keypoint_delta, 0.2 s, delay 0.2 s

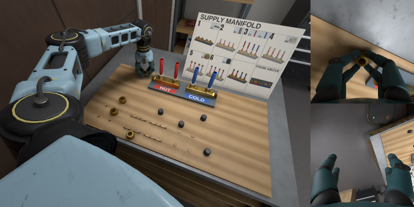R 503 200 -12, 0 100 0, -72 0 69, 112, tips 19 -66 131, 19 66 131, -19 66 131, -19 -66 131. L -53 524 599, 0 100 0, 100 0 5, 9, tips 19 13 131, 19 -13 132, -19 -12 132, -19 12 132. Base. Head 44 53. Camera 560, 0 80 60, 100 0 0

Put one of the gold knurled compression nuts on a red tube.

Rt500500500i500500500m500500500r500500500 L500494500492499500510499500t500498499i500508498m500503498r500492498 B500500500
